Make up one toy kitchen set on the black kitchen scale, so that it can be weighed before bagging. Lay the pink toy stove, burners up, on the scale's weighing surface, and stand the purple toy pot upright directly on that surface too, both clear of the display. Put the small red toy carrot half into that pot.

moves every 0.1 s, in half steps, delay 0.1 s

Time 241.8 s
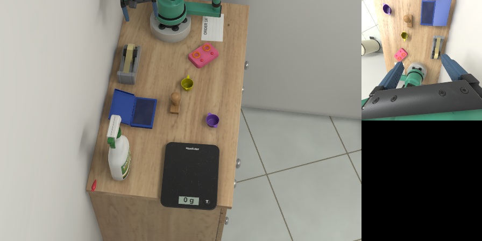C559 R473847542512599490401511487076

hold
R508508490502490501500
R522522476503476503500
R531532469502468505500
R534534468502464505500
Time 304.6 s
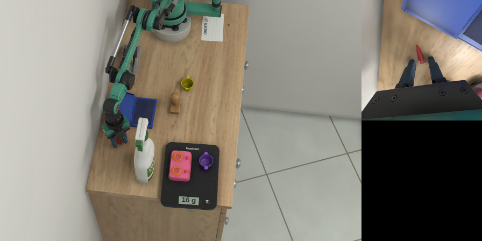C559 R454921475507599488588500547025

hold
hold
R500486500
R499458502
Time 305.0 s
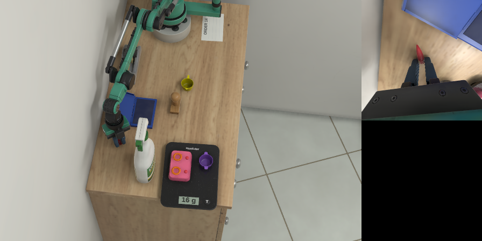C559 R454921475507599488588500547012

R499454502
R499476502
hold
hold
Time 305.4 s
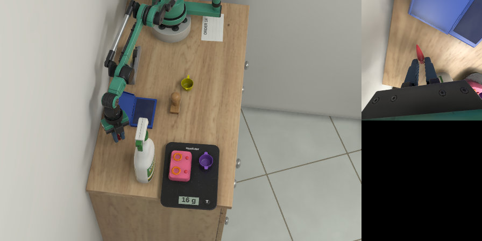C559 R454914475507599488588500547012

hold
R516484508494498498500
R535466520490498494500
R549454528486496492500
R559446531480494490500
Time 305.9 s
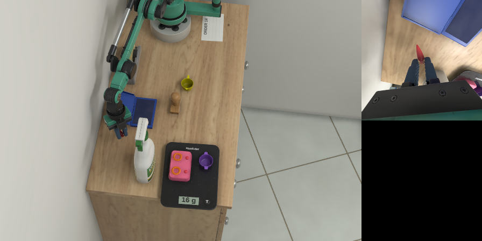C559 R457910478509598484588500548012

R569444531475494488500
R577448528473492485500
R585460513473490485500
R591474498472488485500
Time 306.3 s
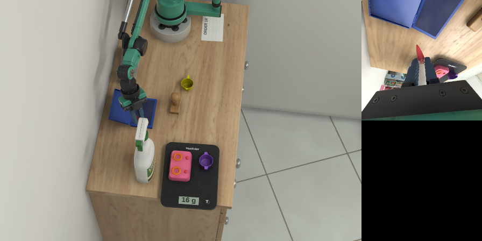C559 R472899484518593468586501552012

R590486483472488483500
R589492470475488482500
R585498458475488482500
R583502446473490481500
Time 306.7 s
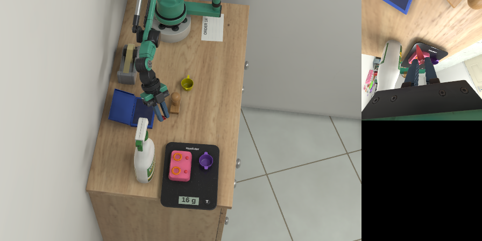C559 R492895482533581452581502559012

R580508437474492479500
R575512433477494481500
R569514428479494481500
R563516426481496482500
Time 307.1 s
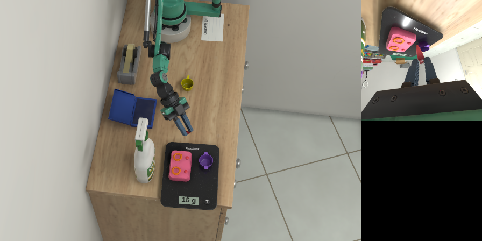C559 R510896469547565441577502563012

R557518430486496486500
R548516443489496489500
R528510466494498493500
R507504488
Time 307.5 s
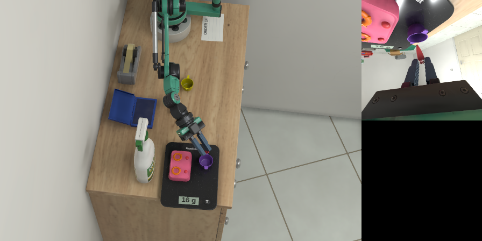C559 R523899454556553436575500566012

hold
hold
R500522500
R503542499
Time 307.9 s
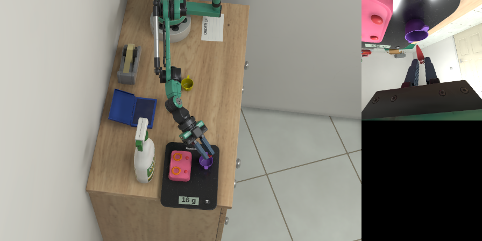C559 R524900453556552436575500566012

R503540499
R500530500
R499516502
hold
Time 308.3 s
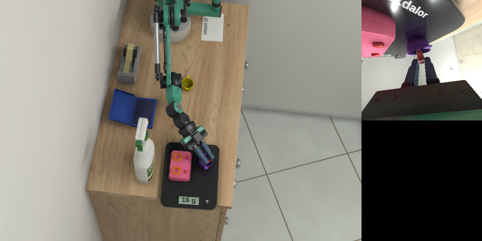C559 R524908453556552436575500566012

R500500500
hold
R500500500500500500506
hold
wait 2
